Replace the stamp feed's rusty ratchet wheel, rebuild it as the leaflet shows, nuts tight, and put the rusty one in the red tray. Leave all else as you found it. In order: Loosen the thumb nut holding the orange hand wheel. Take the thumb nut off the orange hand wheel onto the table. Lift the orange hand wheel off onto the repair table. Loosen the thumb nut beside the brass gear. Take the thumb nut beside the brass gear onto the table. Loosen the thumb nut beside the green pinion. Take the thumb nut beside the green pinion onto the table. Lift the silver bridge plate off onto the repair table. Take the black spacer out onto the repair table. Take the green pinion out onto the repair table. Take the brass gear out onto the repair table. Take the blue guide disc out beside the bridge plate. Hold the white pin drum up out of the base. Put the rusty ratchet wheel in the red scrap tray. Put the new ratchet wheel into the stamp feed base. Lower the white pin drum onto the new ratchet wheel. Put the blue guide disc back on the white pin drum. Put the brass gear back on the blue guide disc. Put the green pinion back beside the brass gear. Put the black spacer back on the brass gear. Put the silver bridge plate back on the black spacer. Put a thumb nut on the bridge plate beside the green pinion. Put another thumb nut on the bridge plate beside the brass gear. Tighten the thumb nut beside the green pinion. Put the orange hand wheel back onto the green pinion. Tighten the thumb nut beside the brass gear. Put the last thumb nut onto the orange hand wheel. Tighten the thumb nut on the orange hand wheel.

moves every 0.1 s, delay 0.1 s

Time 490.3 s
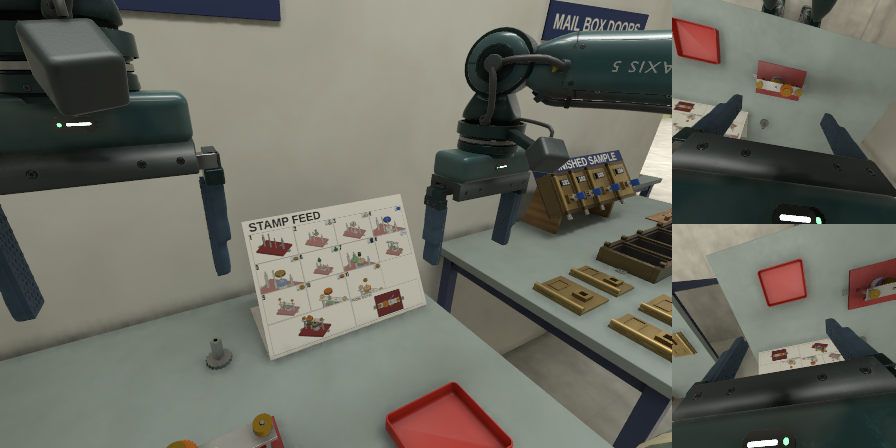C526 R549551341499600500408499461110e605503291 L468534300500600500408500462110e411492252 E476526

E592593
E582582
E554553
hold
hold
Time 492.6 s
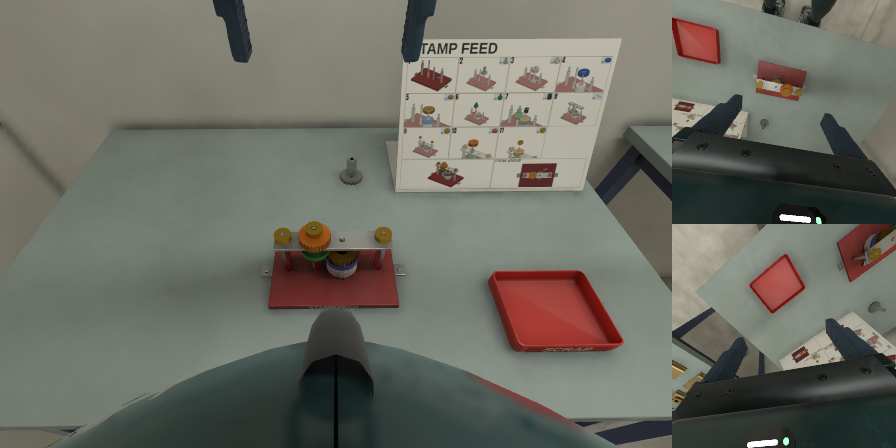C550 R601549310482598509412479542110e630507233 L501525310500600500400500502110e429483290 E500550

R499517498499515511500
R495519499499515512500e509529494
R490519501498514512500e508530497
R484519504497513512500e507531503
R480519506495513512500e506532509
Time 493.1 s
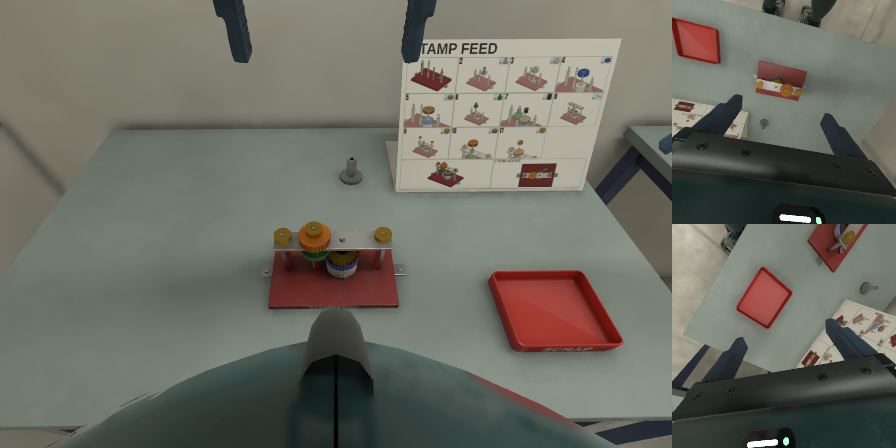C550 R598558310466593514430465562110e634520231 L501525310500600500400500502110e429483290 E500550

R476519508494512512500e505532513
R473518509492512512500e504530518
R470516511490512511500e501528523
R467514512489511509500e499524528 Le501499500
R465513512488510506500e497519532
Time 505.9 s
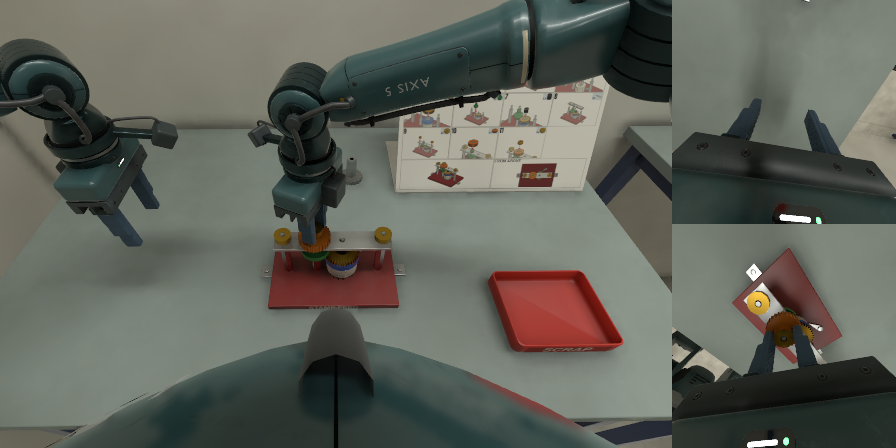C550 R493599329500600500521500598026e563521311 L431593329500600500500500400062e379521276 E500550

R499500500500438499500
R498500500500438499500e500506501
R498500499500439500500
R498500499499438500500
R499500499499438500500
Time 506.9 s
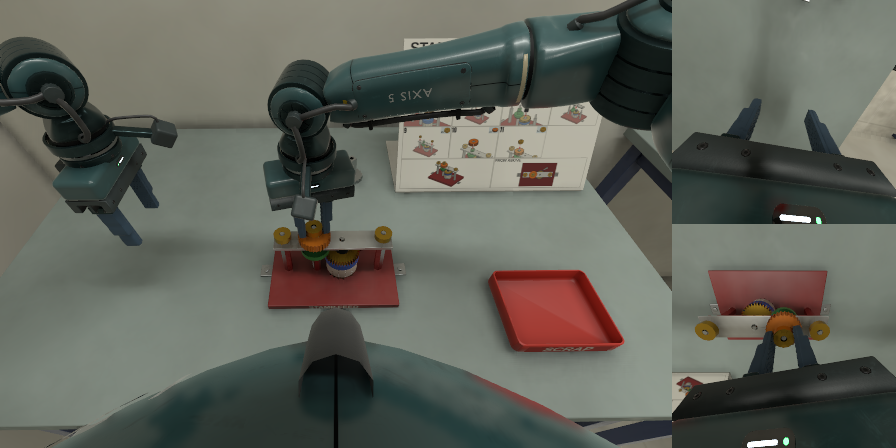C550 R493598329499600500410499457026e565527311 L431592329500600500500500400062e379521276 E500550

R499500499500464499500
R500500499500490499500
R500500500500522500500
R501500500500546500500
R500500500500558500500e499492499
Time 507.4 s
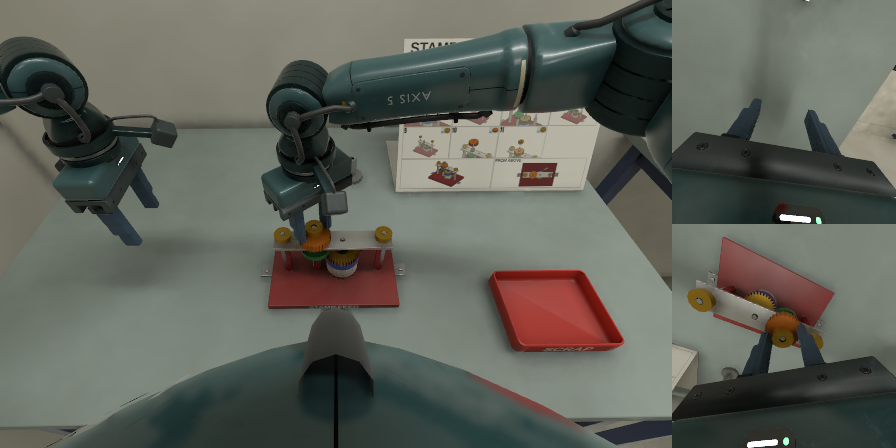C550 R493598329500600500409500458036e565528312 L431592329500600500500500400062e379521276 E500550

R500500500500561500500
R500500500500562500500
R500500500500561500500
R500500500501562500500
R500500500501562500500e497492499
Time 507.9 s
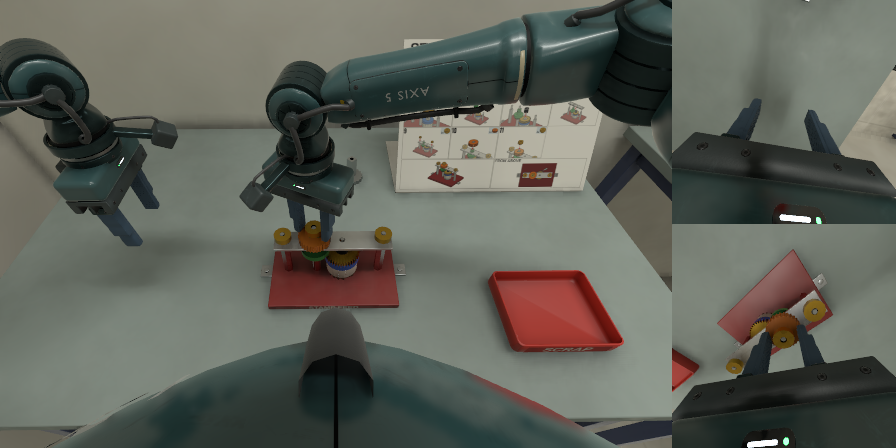C550 R493599329500600500422500562036e564525311 L431592329500600500500500400062e379521276 E500550

R500500500500562501500
R500500500500562501500
R501500500500561500500e497490498
R500499500501561500500
R500500500501561500500
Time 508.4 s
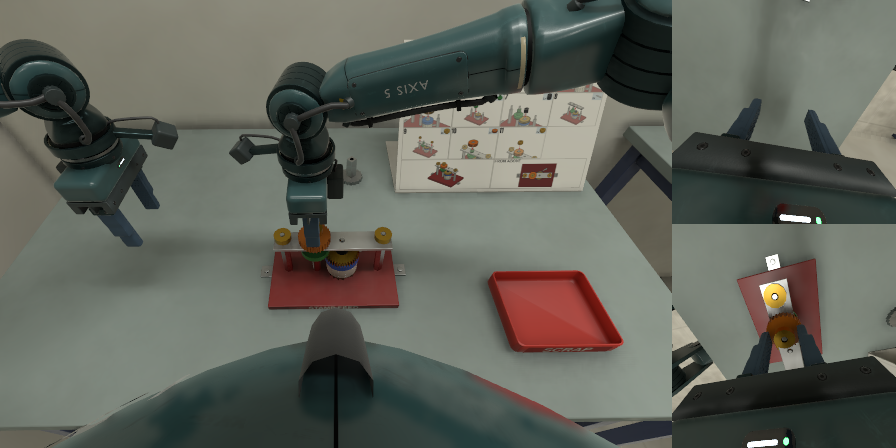C550 R493599329500600500522500598036e562520310 L431593329500600500500500400062e379521276 E500550

R500500500500561501500
R500500500500562501500
R500500500500562500500e494488497
R500500500500562500500
R500499500500562500500
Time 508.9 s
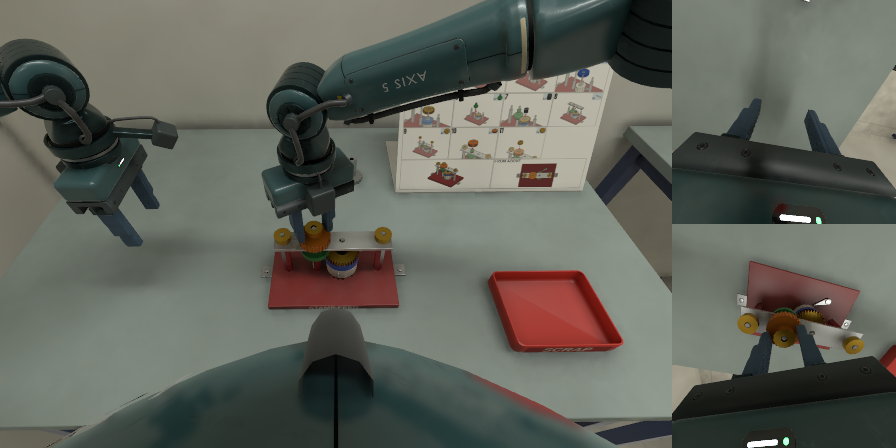C550 R493599329500600500594500534036e561517310 L431593329500600500500500400062e379521276 E500550

R500500500500562500500
R500500500500561500500
R500500500501561500500e491485494
R500500500501556500480
R500500500500535500500
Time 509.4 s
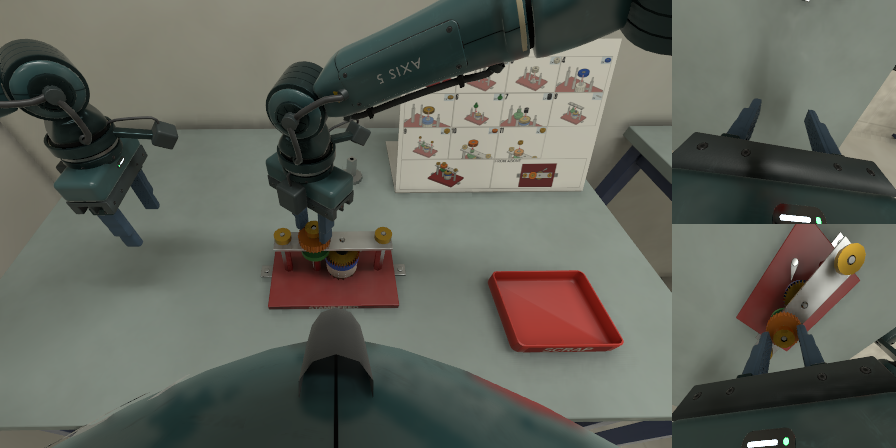C550 R493599329500600500572500431036e557510308 L431593329500600500500500400062e379521276 E500550

R500500500500514500500
hold
R500500500500500500500
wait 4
R500500500500476500500
R500500500500451500500
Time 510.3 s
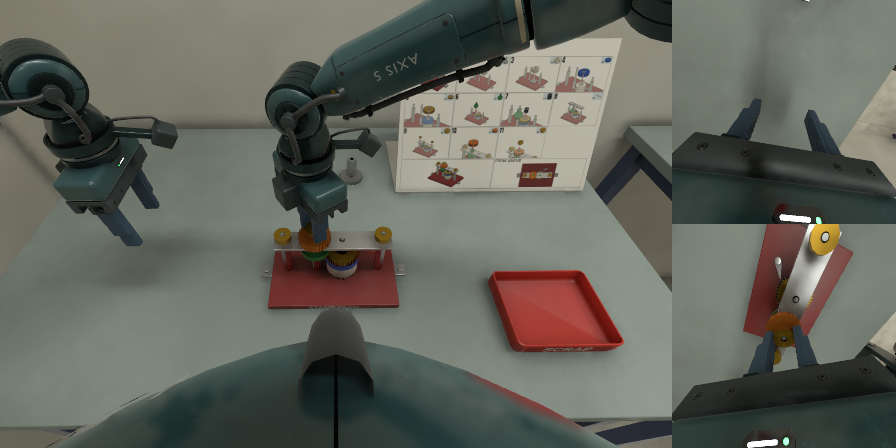C550 R493599329500600500558500419026e556509307 L431592329500600500500500400062e379521276 E500550

R500500500499440500500
R500500500499439500500
R500500500500439499500
R500500500500439499500
R499500500500439499500
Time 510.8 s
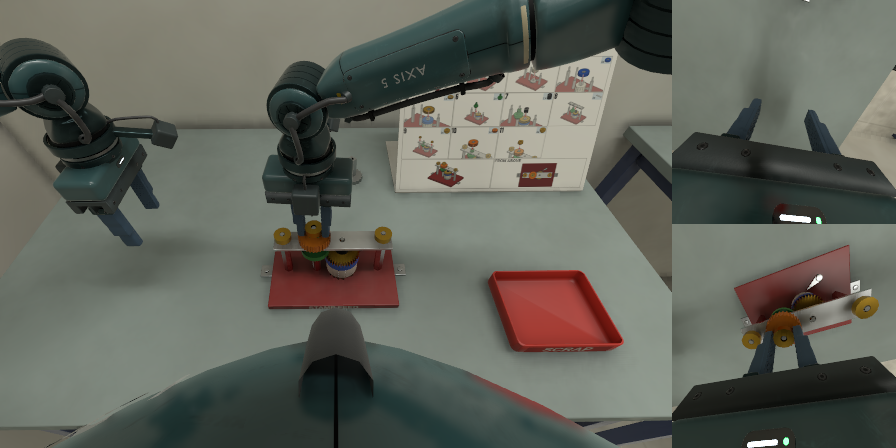C550 R493599329500600500599500513026e560516309 L431592329500600500500500400062e379521276 E500550

R499500500499438499500e503508502
R499500500499438499500
R499500500500438500500
R499500500500438500500
R499500500500438500500
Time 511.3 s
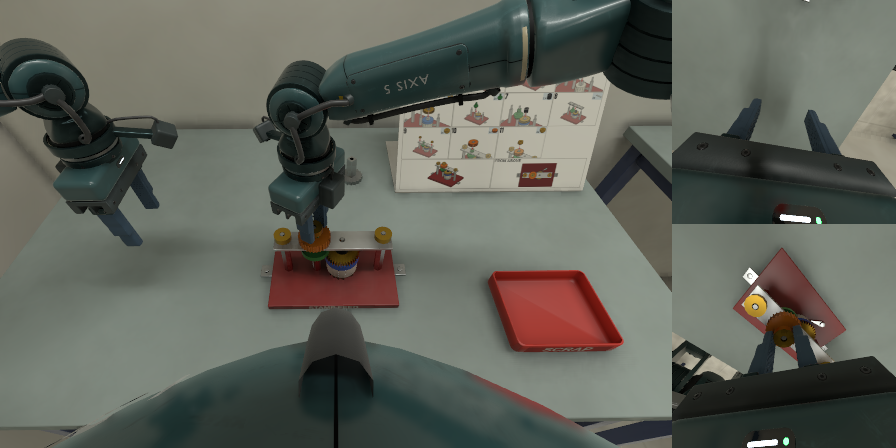C550 R493598329500600500532500595026e563521311 L431592329500600500500500400062e379521276 E500550

R499500500500438500500
R499500500500438500500
R499500499500438499500
R499500499499438499500e499505501
R499500499499438499500
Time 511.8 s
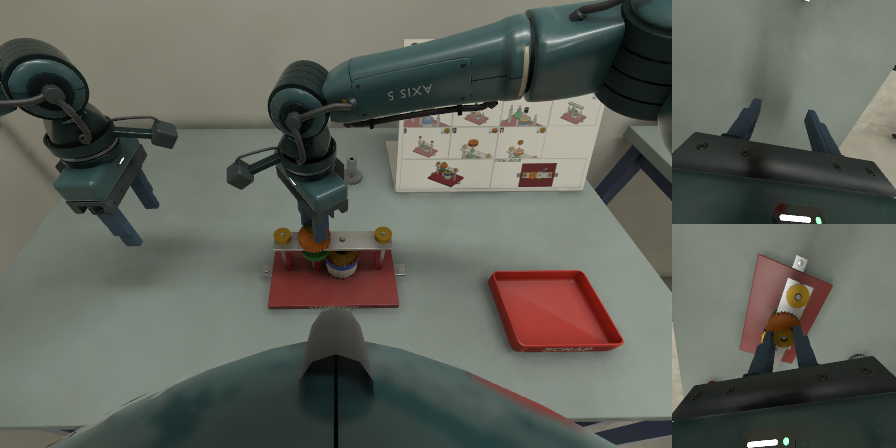C550 R493598329500600501428500570026e564525311 L431592329500600500500500400062e379521276 E500550

R499500499499439500500
R499500499499438499500
R499500499499438499500
R499500499499439499500
R499500499500444499510e500501500
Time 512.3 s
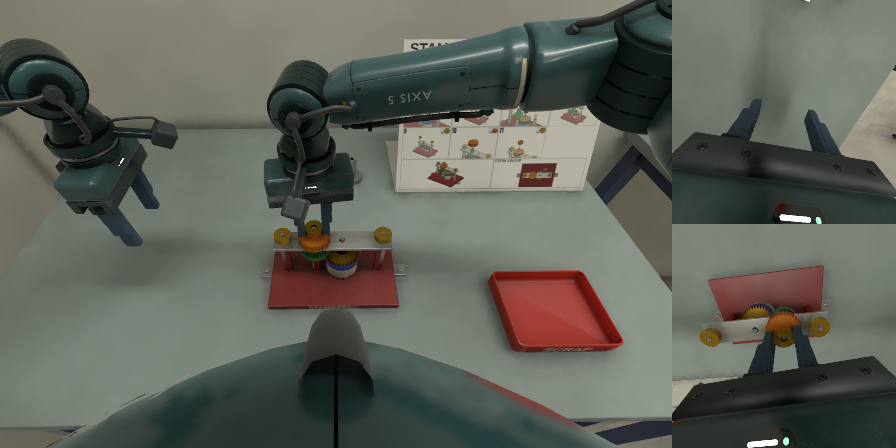C550 R493598329500600500406500467026e565528312 L431593329500600500500500400062e379521276 E500550

R499500499500464500500
R500500499500490499500
R501500500500522500500
R500500500500546500500
R500500500500558500500
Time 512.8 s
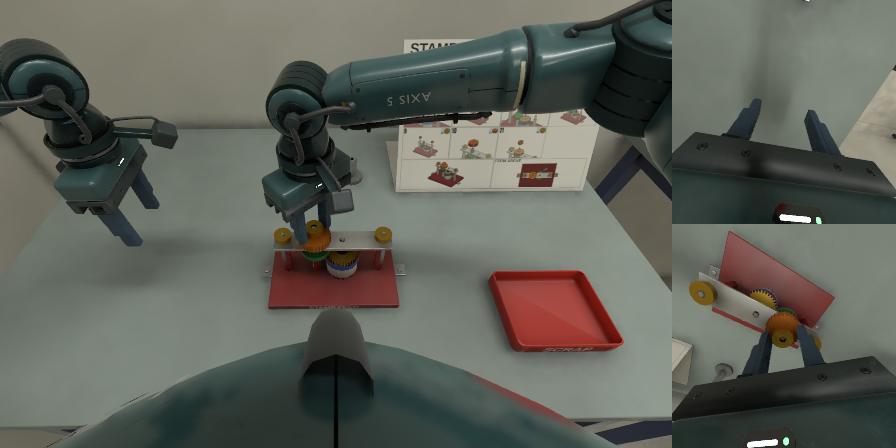C550 R493598329500600500414500449036e565528312 L431593329500600500500500400062e379521276 E500550

R500500500500561500500e498493499
R500500500500562501500
R500500500500562501500
R500500500500562500500
R500500501500562500500e497492499
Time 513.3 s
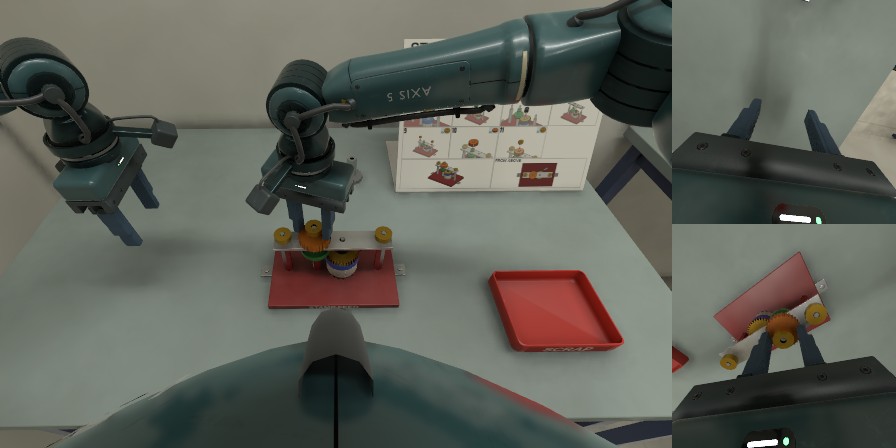C550 R493598329500600500416500554036e564525311 L431592329500600500500500400062e379521276 E500550

R500500500500561500500
R500500500501562500500
R501500500501562500500e497490498
R500499500500562501500
R500500500500561501500
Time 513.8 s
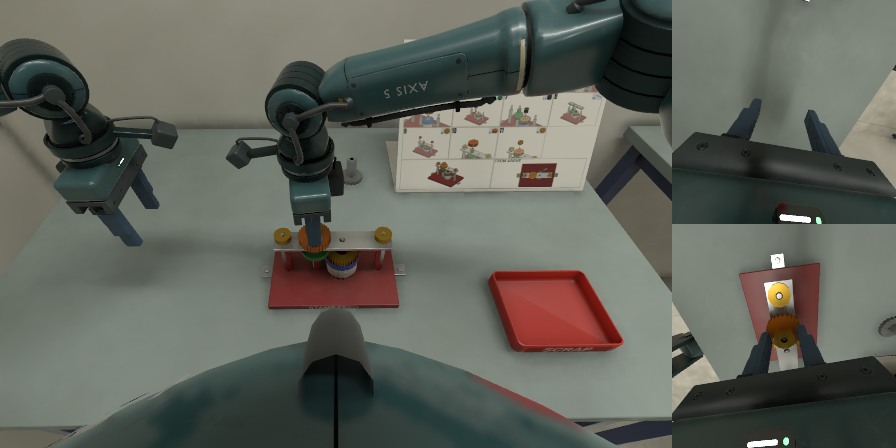C550 R493598329500600500511500599036e562520310 L431593329500600500500500400062e379521276 E500550

R500500500500561500500
R500500500500562500500e495488497
R500500500501562500500
R500500500501562500500
R500500500500561500500
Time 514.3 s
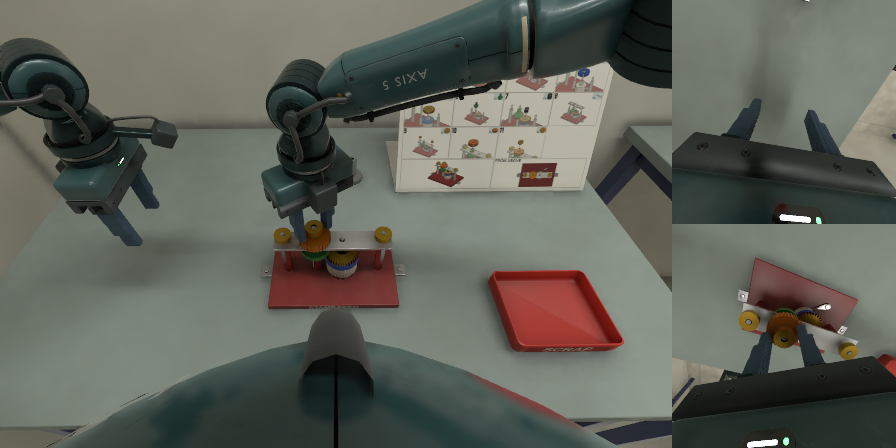C550 R493598329500600500590500544036e560516309 L431592329500600500500500400062e379521276 E500550

R500500500500561500500
R500500500500562500500
R500500500500561501500e492486495
R500500500501555500480
R500499500500535500500
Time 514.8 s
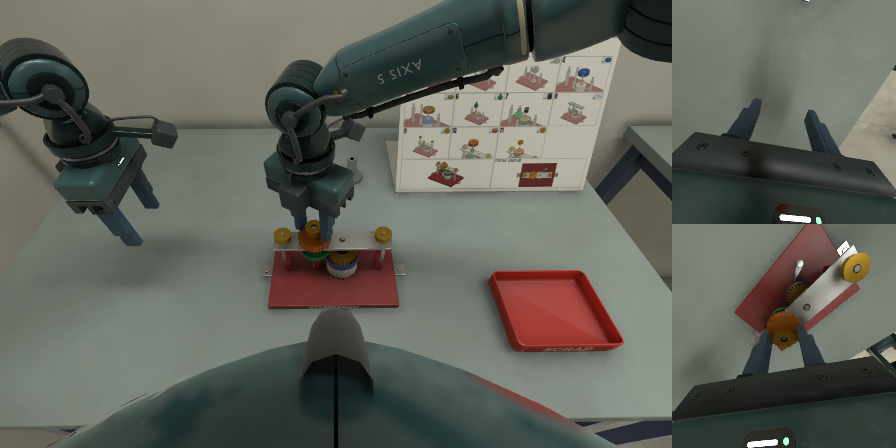C550 R493598329500600500572500431036e556509307 L431592329500600500500500400062e379521276 E500550

R500500500500514500500
hold
hold
R500500500500500500500
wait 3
R500500500500476500500
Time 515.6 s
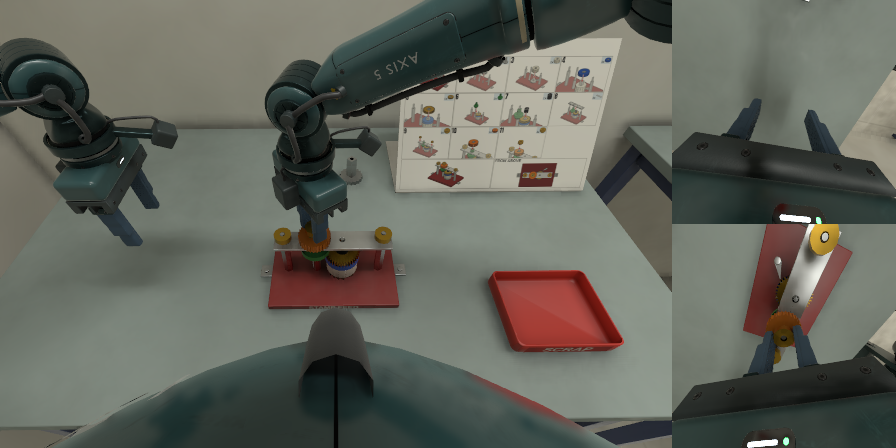C550 R493598329500600500556500417026e556508307 L431592329500600500500500400062e379521276 E500550

R500500500500452500500
R500499500500440500500
R500499500500439500500
R500499501500439500500
R500499501500439500500
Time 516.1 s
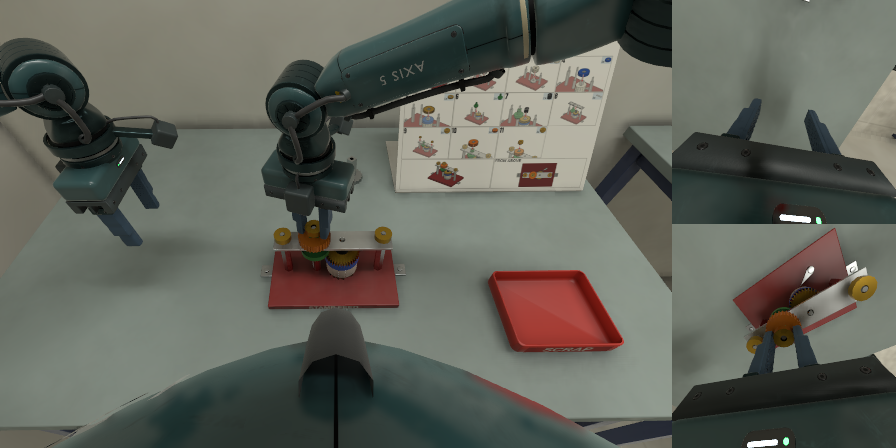C550 R493598329500600500600500491026e560514309 L431592329500600500500500400062e379521276 E500550

R499499501500438499500
R499499501500438499500
R499498500500438500500
R499498500500438500500e504505501
R499498500500438500500
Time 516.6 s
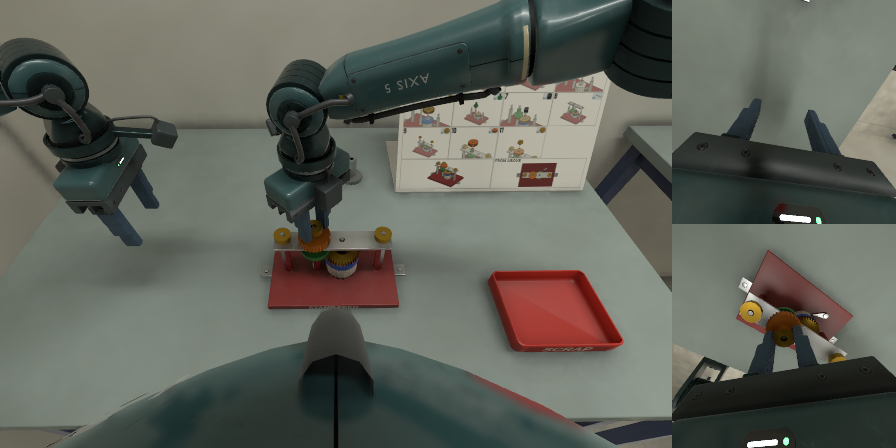C550 R493598329500600500552500585026e562520310 L431592329500600500500500400062e379521276 E500550

R498498500500439500500
R498498500500439500500
R498498500500438500500
R498498499500438500500
R498497499499438499500
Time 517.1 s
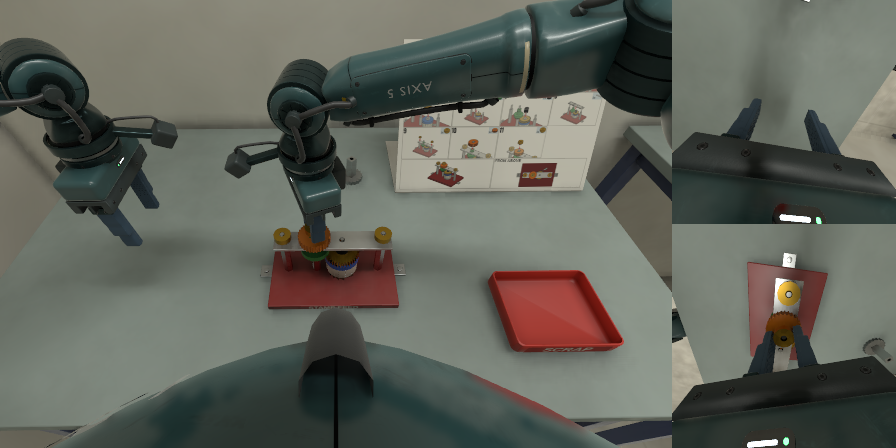C550 R493598329500600500446499584026e564524311 L431592329500600500500500400062e379521276 E500550

R498497499499438499500
R499497499500438500500e501501500
R499497499500439500500
R499497499500438499500
R499497499499439500500
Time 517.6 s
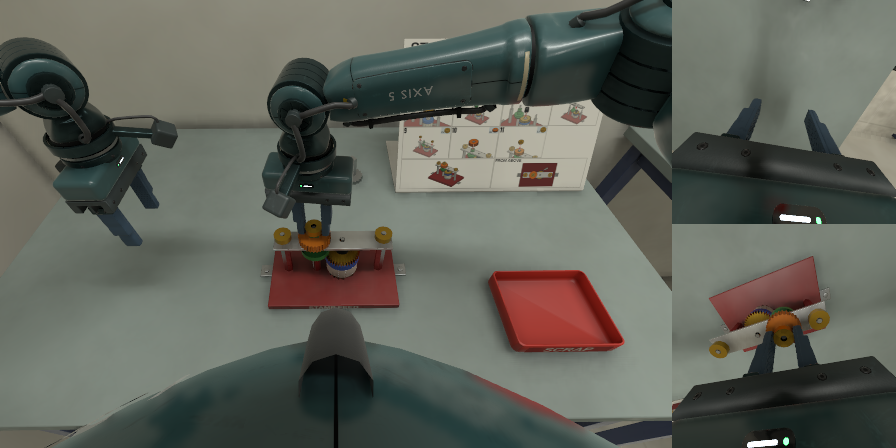C550 R493598329500600500400500500026e565526311 L431592329500600500500500400062e379521276 E500550

R499497499499444499500
R500497499500464499500
R500500499500485500500
hold
hold
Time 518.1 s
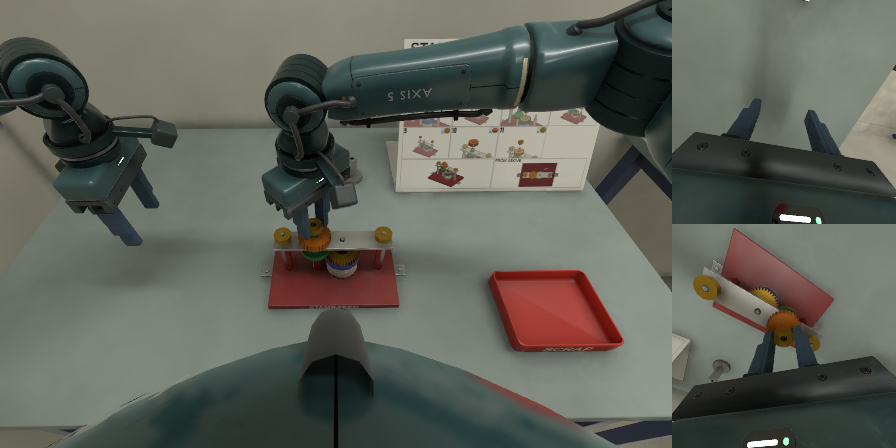C550 R493597329500600500429500430026e565528312 L431592329500600500500500400062e379521276 E500550

hold
hold
R501489500500501500500
R503477500500505500500
R514472500500520500500
R526477501500537500500e523482494
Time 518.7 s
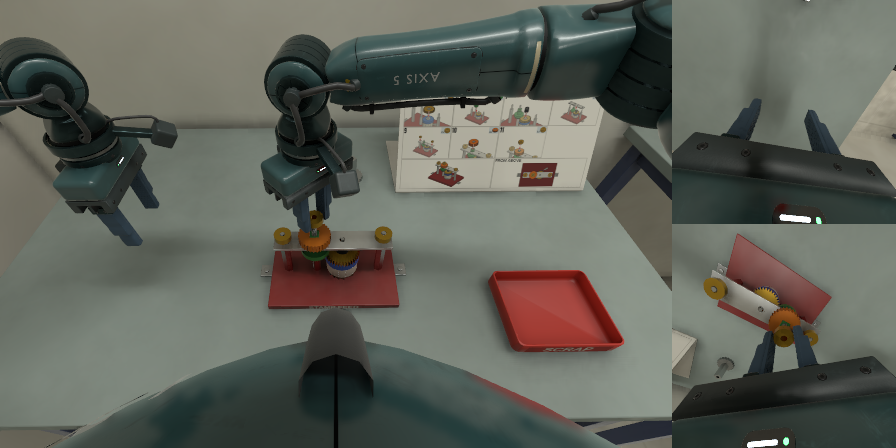C550 R496590329500600500420500439026e568524311 L431592329500600500500500400062e379521276 E500550

R534487502500548500500e530484492
R537497501500553500500e532489491 L502500500
R538504501500554500500e534495490 L512500500
R538508501500555500500e533497489 L525500500
R539512502500555500500e530500489 L541500501
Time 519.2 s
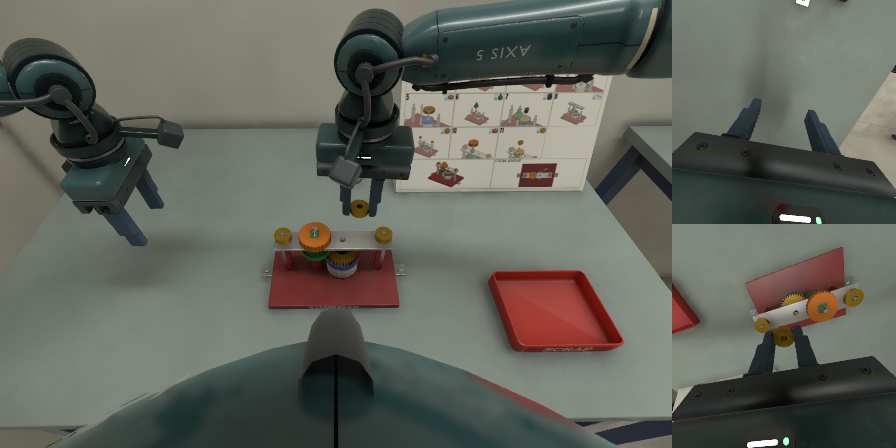C550 R515588329500600500404500528026e585519306 L436592329500600500500500400062e382520279 E500550

R538515502500555500500e529500488 L553500502
R538519501500555500500 L560499502
R538522501500554500500 L560499501
R538528501500555500500 L561499501500501500500
R537534501500553500500 L561500501e548493531
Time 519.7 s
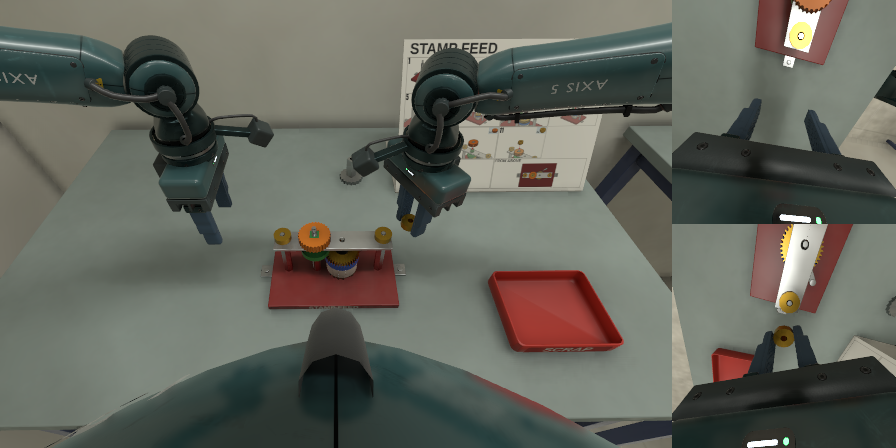C550 R532597330500600500462500592026e597521300 L463592329500600500500500400062e396517294 E500550

R533542500500547500500 L561500501
R526546500501537500500e510518496 L557500501
R515541500501522500500 L545500501
R505530500500509500500 L530500501
R501516500 L515500500
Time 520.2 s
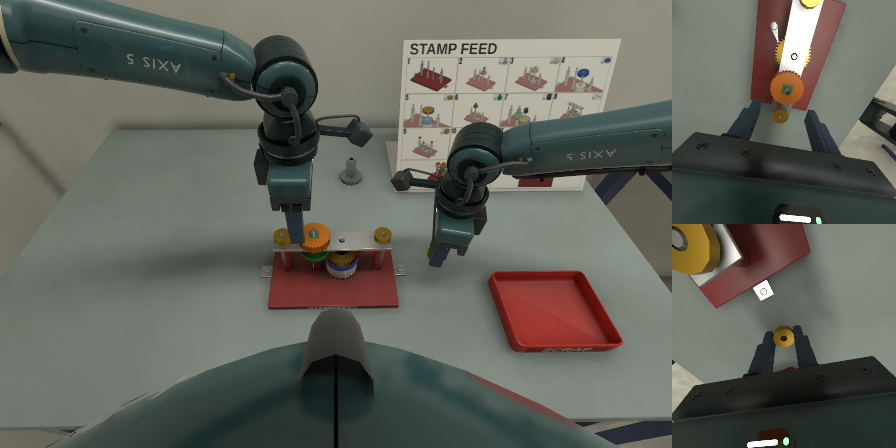C550 R546619330500600500526500597026e605530297 L490593329499600500499499400062e421515307 E500550

R500505500 L505500500
R500500500
hold
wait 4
L499500500
hold
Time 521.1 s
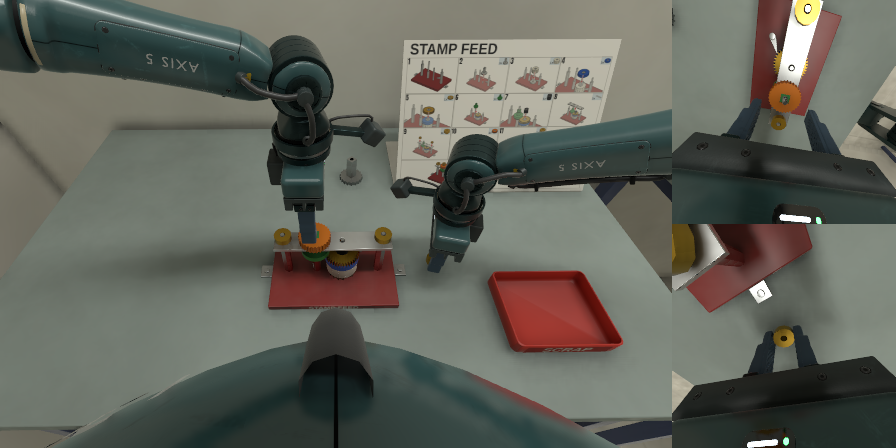C550 R546621330500600500527500596026e604532297 L493593329500600500499500400062e424516308 E500550

hold
hold
R500507500 L502510500
R500513500500501500500 L503521499
R500514500 L503527499
R499510500500500500510 L502524500500499499478
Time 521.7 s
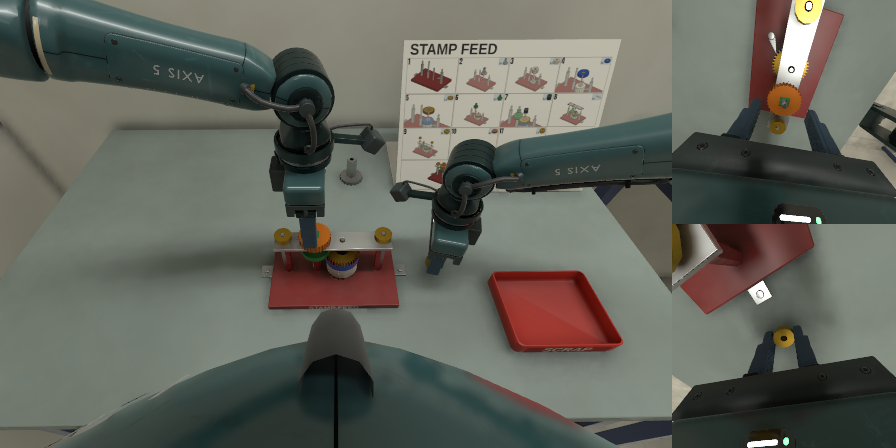C550 R546625330500600500527500596026e603535298 L494598329500600500499500400062e426519310 E500550

R499505500 L501515500
R500502500 L500505500501500500500
L500500500
hold
hold
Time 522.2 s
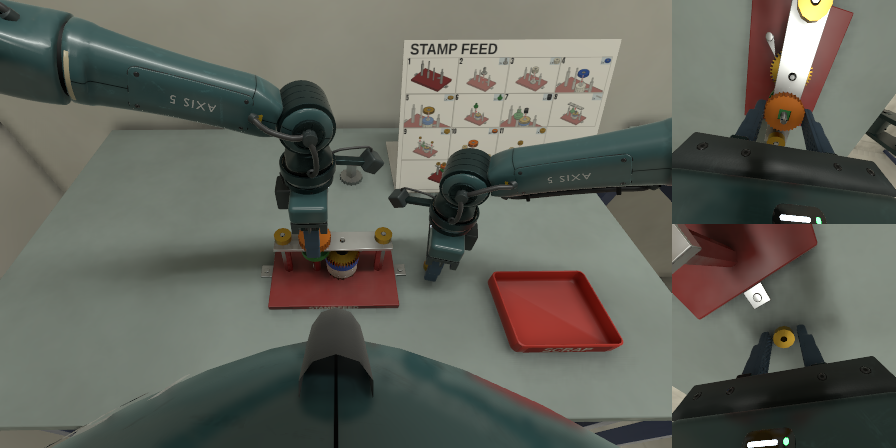C550 R546627330500600500527500596036e603535298 L494603329500600500500500400050e426521310 E500550

R500497500 L500498500
R499486500500502500500 L500487500
R498472500500506500500 L500475500
R493456500501519500500 L498464501e494480493
R489448500500533500500e500472496 L492462502e490479491
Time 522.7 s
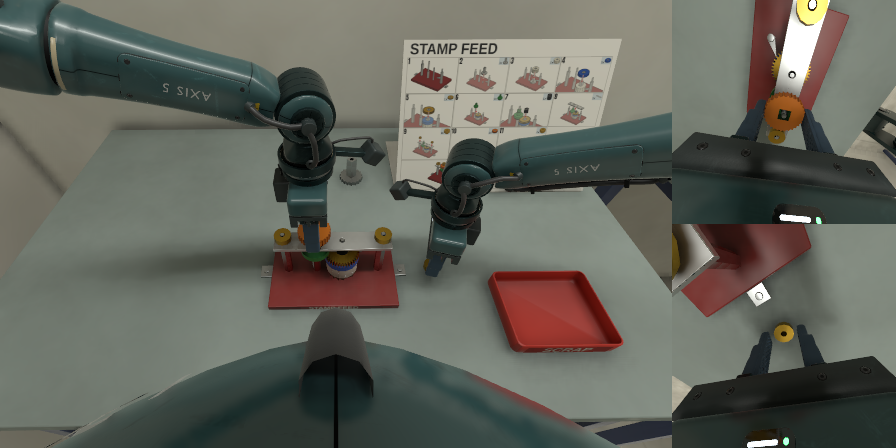C550 R545619330500600500534500594036e604530297 L494597329500600500500500400049e425516308 E500550

R484451500500546500500e494472499 L476474505499500500500e478488489
R482461499500553500500e490477502 L459494508e466499487
R480471499500557500500e487482504 L448514511
R480478499500558500500e486484505 L446527511
R481483499500558500500e485486505 L448538510
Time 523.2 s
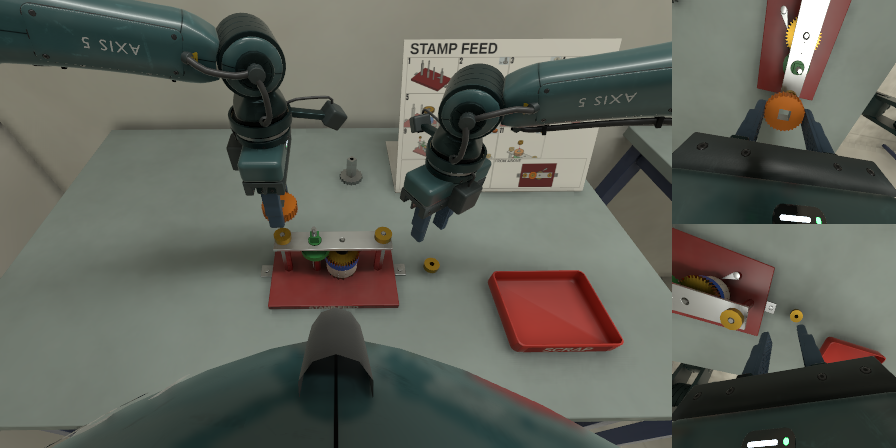C550 R536597330500600500594500533036e600518298 L476591333501600500500500400049e408517302 E500550

R481487499500558500500e485487505 L452543510
R481491499500559500500e482488506 L459549508
R481495499500559500500e482489506 L468551507
R481500500500558500500e481491506 L481544504
R482505499500556501500 L492533502
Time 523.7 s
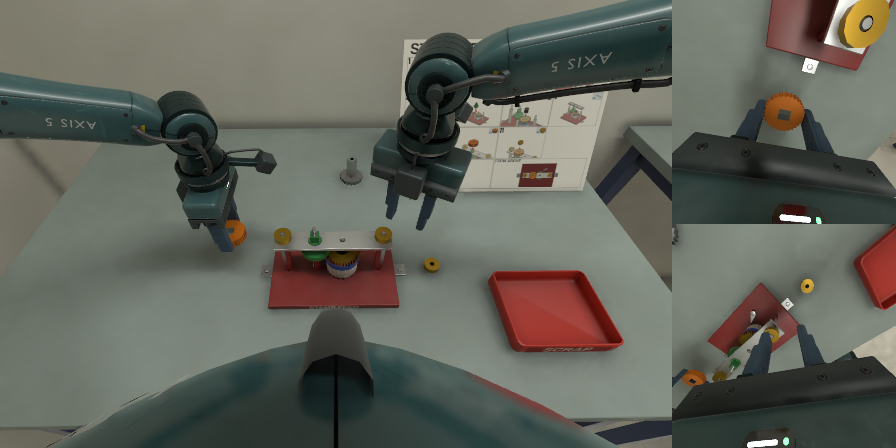C550 R527592329500600500582500443036e592513300 L456613337501600499500499400049e399527299 E500550

R485510499501545500500 L498517500
R490513499500531500500 L500505500
R495510499500516500500
R499504500500506500500
hold
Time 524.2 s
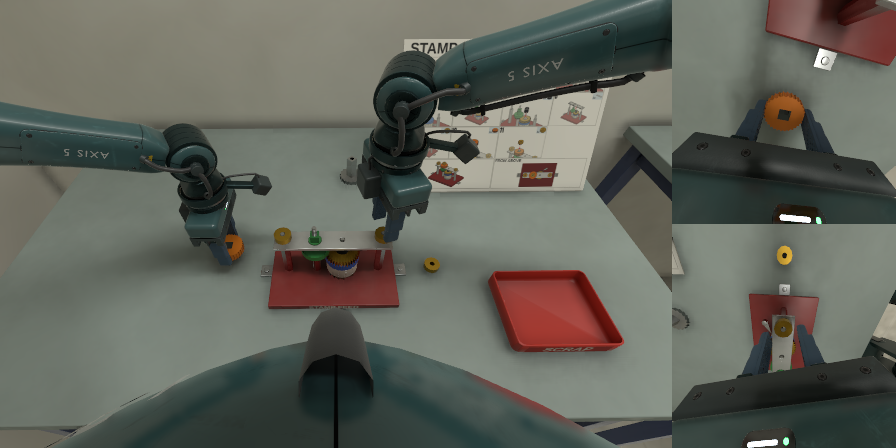C550 R520597329500600500525500403036e585512303 L454622338500600500500500400049e400531300 E500550

hold
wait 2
R500506500 L500507499
R500512500 L500513499
R500515501 L500515500
R501514501 L500510501
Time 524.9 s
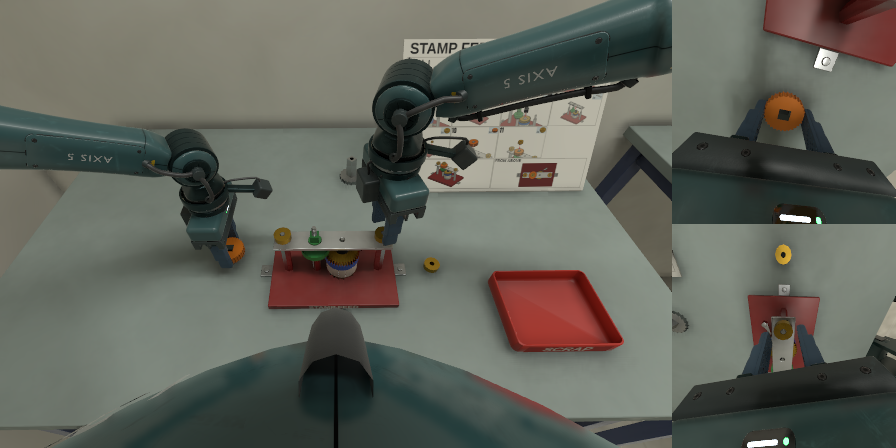C550 R520600329500600500525500403036e584514304 L454625338501600500500500400049e400533300 E500550

R501509500 L500505500
L500502499
hold
R499499500500500501480 L500502499500501500512
hold
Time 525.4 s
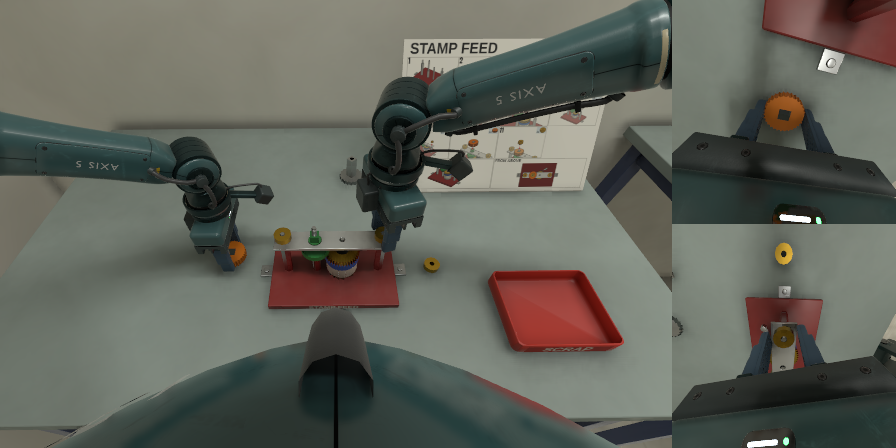C550 R521603329499600500525500403032e584515305 L454627338500600500500500400052e401534301 E500550

R500500500 L500501500500500500500
hold
hold
hold
R500500500500478499500 L500490500500503500500
R500500500500456499500 L500479500500508500494
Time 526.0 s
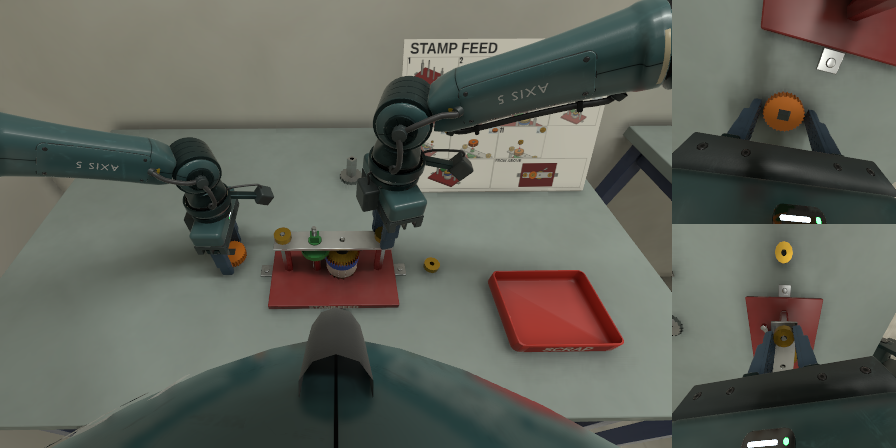C550 R520603329499600500527500404026e584516305 L454627338500600500499500400061e400533300 E500550

R500500500500444500500e502505501 L500468500500522500500
R500500500500441500500 L500462501500536500491
R500500500500439500500 L499462501500546500500
R500500501500438500500 L499466501499550500494
R500500501500438500500 L499468500499551500500e496486494
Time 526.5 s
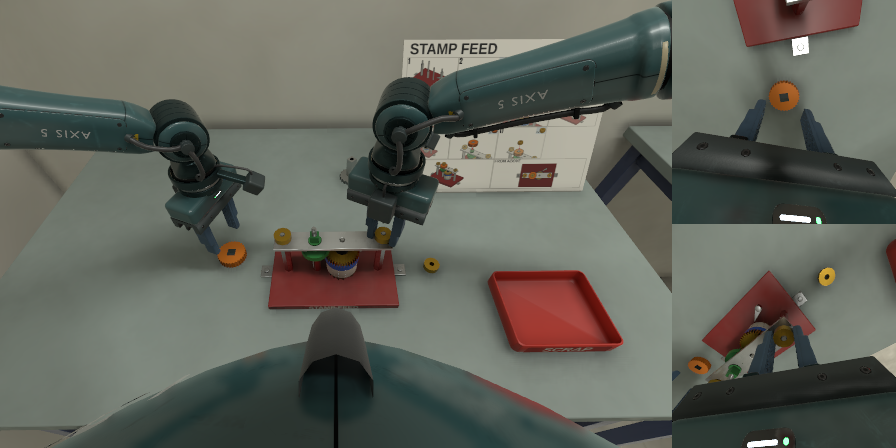C550 R521603329499600500597501475026e586520305 L454610338500600500446500416046e396526297 E500550

R499500501500438500500 L500470501500551500495e498486495
R499500501500439500500 L499473501500551500500
R499500501500438499500 L499475501500549500497
R499500501500438499500e500504501 L499480500500541500500
R499500500500439500500 L499486500500529500500
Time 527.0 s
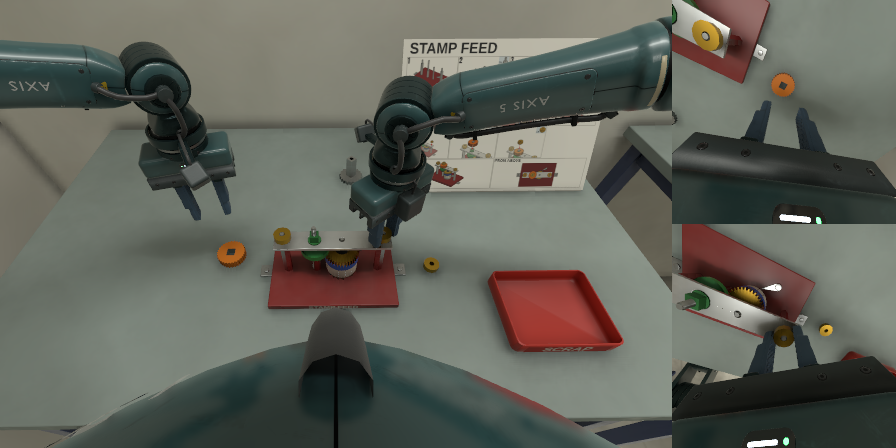C550 R521603329499600500573500569026e588522305 L453596338500600500401500483036e395521294 E500550

R499500500500438500500 L499493500499516500500
R498500500500438500500e501502500
R498500500500438500500 L500500500500501500500
R498500500500438500500
R498500500500438500500
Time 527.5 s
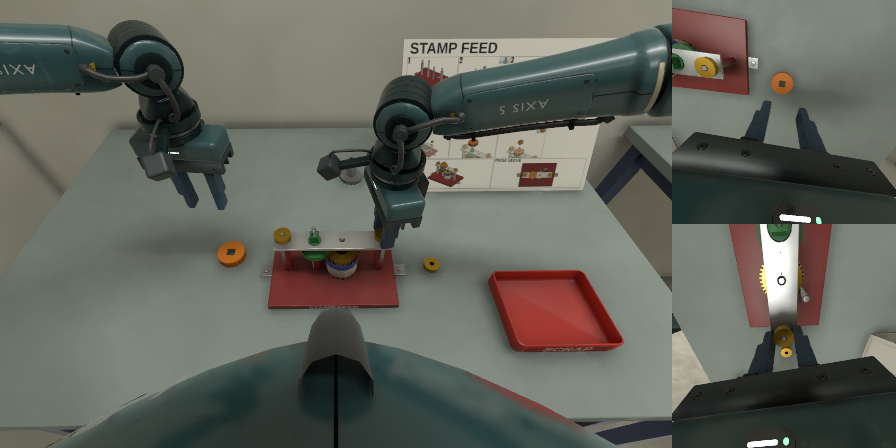C550 R521602329500600500460500592026e588525305 L453592338500600500401500511036e394521293 E500550

R498500499500439500500
R499500499500439500500e501502500 L500501500
R499500499500438500500
R499500499500438500500
R499500499500439500500 L500500500
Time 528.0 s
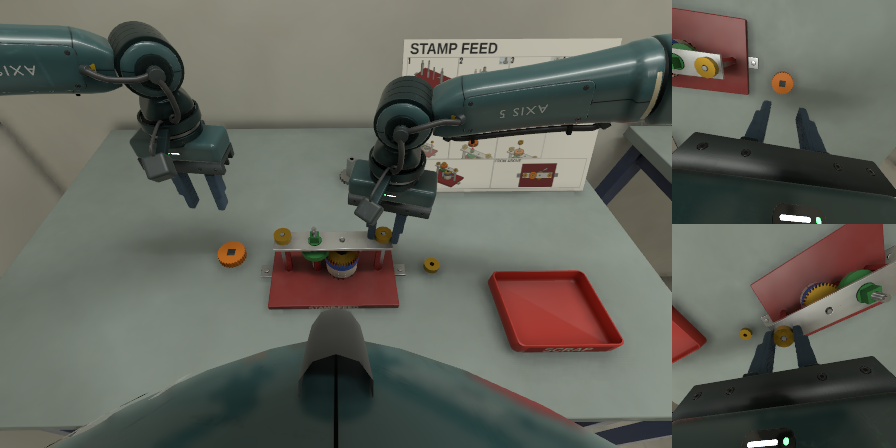C550 R521603329499600500400499504026e589527305 L453592338500600500401500511036e394521294 E500550

R499500499500441499500e500500500
R499500499500448499510
R499500499500468499500
R500500499500492500500
R500500500500522500500
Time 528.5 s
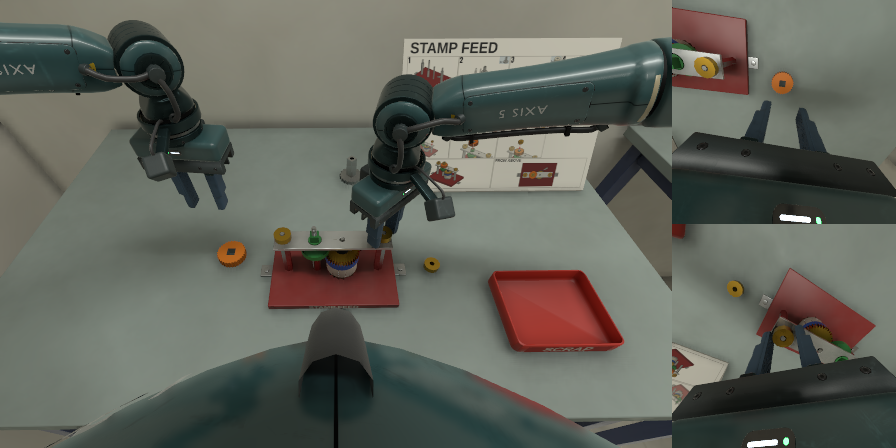C550 R520602329499600500429500430036e589528305 L453592338500600500401500511036e394521294 E500550

R501500500500545500500
R500500500500557500500e499496500
R500500500500561500500
R500500500500562500500
R500500500500562500500e498495500
